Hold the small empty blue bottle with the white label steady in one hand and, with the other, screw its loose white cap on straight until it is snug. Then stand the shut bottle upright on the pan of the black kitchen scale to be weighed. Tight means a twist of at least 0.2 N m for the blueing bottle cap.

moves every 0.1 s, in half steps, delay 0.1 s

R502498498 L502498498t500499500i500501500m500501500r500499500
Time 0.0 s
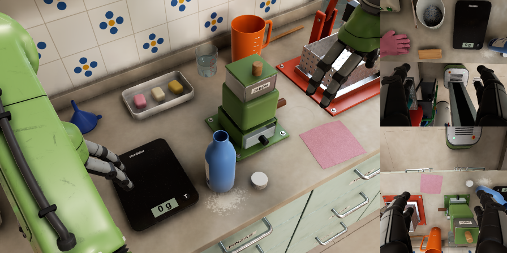C549 R568604364500600501411500454126t518426647i518574647m482574647r482426647e591569295 L451604308500600500589500546126t518574647i518426647m482426647r482574647e490568247

R498500496500496500500t500506500i500494500m500494500r500506500 L504500500504504498500t500494500i500506500m500506500r500494500
R492506494500490500500t500512500i500489500m500489500r500511500 L510504502508508494500t500488500i500512500m500512500r500488500
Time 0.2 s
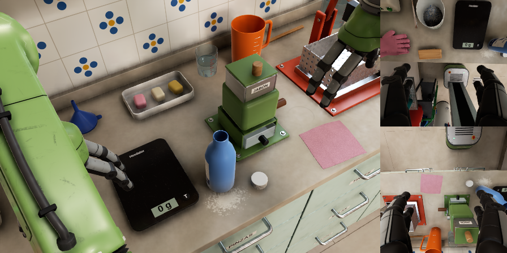C549 R568604364500600501411500454126t518426647i518574647m482574647r482426647e591569295 L451604308500600500589500546126t518573647i518427647m482427647r482573647e490568247

R482512490500482500500i500489500m500489500r500511500 L520508508514514488500t500495501i500507502m500507502r500493502
R472518488500476500500t500509499i500489499m500489499r500511499 L530512514522520484500t500484503i500524504m500524504r500476504
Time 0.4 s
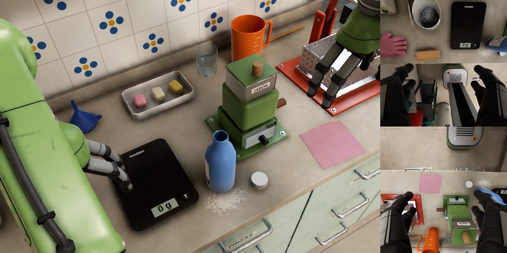C549 R567605364500600501414500450115t518435647i518566647m482566647r482434647e591570295 L452605309503600504591496542115t518565647i518435647m482435647r482565647e490569246

R466524486500472500500t500506500i500489500m500489500r500511500 L536516518526524484500t500500499i500502499m500502499r500498499
R462528484500470500500t500505500i500489500m500489500r500511500 L538520520526524484500t500501499i500499498m500499498r500501498
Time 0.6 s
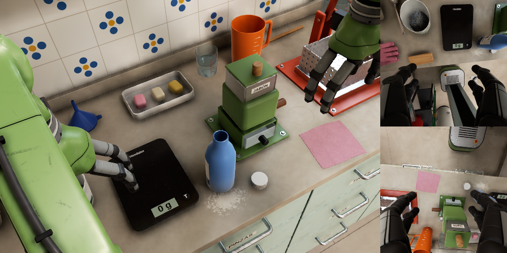C549 R563607363500600500419500442104t518440647i518559647m482559647r482441647e590571294 L456606311510599512593487534101t518560649i518443650m482443650r482557650e490572245

R464526484502472500500t500506500i500488500m500488500r500512500 L540522522528524484500t500504498i500492497m500492497r500508497
R464528484500472500500t500507500i500489500m500489500r500511500 L540522522528524486500t500493501i500511500m500511500r500489500
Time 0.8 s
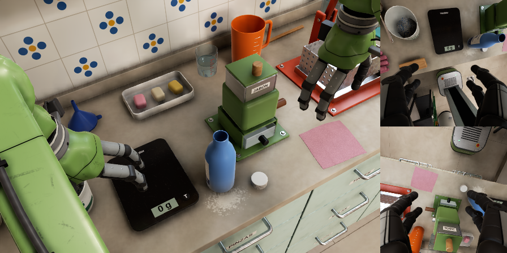C549 R559610361500600500426500433094t518443647i518553647m482553647r482447647e588573294 L460608314517596520595479524107t518563647i518440648m482440648r482560648e491576243

R464530486500470500500t500508500i500489500m500489500r500511500 L540522522530522486500t500479501i500531500m500531500r500469500
R464530486500470502500t500508500i500488500m500488500r500512500 L540524522530522488500t500501499i500498499m500498499r500502499
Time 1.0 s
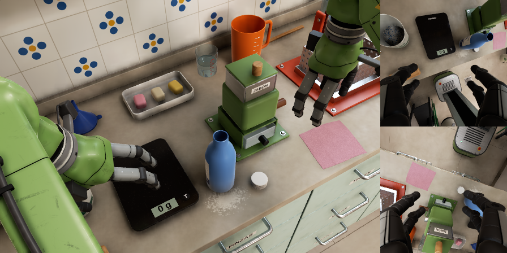C549 R555613360500600500433500425083t518447647i518546647m482546647r482454647e586576293 L465611317523593528595472513098t518559648i518445648m482445648r482555648e491582241

R466530486500472502500t500508500i500495500m500495500r500505500 L538524522530522488500
R468528486500472500500t500509500i500495500m500495500r500505500 L538524522532522490500
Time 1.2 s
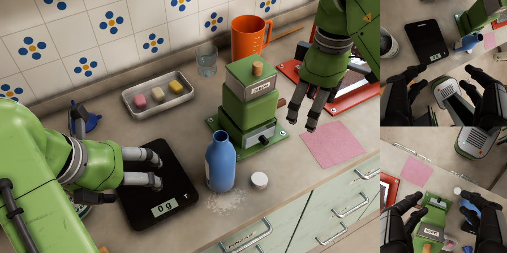C549 R551617359500600500442500418071t518452647i518540647m482540647r482460647e585578293 L469613320530588536594467501085t518554648i518453648m482453648r482547648e492587239

R468532486500472500500t500509500i500496500m500496500r500504500 L538526522534520490500
R468532486500472500500t500505500i500499500m500499500r500501500 L538528522534518490500t500501500
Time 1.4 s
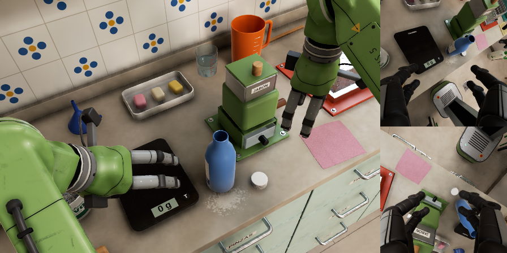C549 R547620357500600500451500413064t518458647i518538647m482538647r482462647e583580292 L473616323536582544593464490105t518562646i518440647m482440647r482560647e492592238

R468534488500472500500t500508499i500485497m500485497r500515497 L536530522534518492500i500498500m500498500r500502500
R468534488502470502500t500502500i500499500m500499500r500501500 L536530522534518494500
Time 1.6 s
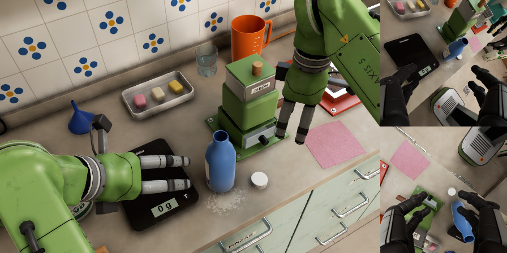C549 R544624356500600500461500408059t518461647i518536647m482536647r482464647e582582292 L477619325542575551591463479107t518562646i518439646m482439646r482561646e494598236

R470536488500470502500t500507499i500491499m500491499r500509499 L536532522534516494500
R472536488500472500500t500501500i500506501m500506501r500494501 L536532522536516494500
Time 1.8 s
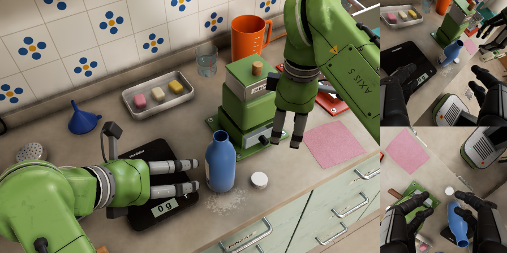C549 R540628355500600500471500404050t518464646i518530646m482530646r482470646e580585291 L481622328547567557588464469108t518562646i518438646m482438646r482562646e495604234

R476536488500472500500 L534534520538516494500
R476538488500472502500t500498501 L532538520538514496500
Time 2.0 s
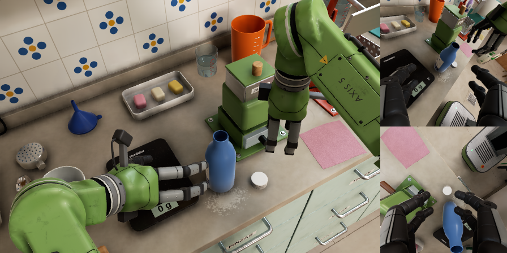C549 R537632354500600500481500402048t518467646i518531646m482531646r482469646e579587291 L485625331552558562585467459109t518562646i518438646m482438646r482562646e496609232

R478540490500472502500 L530538520538512496500
R480542492502470500500i500501500m500501500r500499500 L530540520538510496500
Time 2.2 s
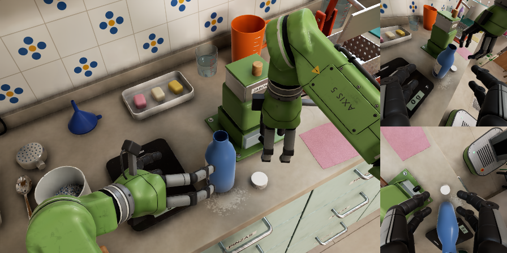C549 R534636353500600500492500400053t518465647i518535646m482535646r482465646e577589291 L488629333556549567582472450109t518562647i518438646m482438646r482562646e497613231

R484544492502470500500 L526542518538508498500
R488544494500472502500 L524542516538508498500
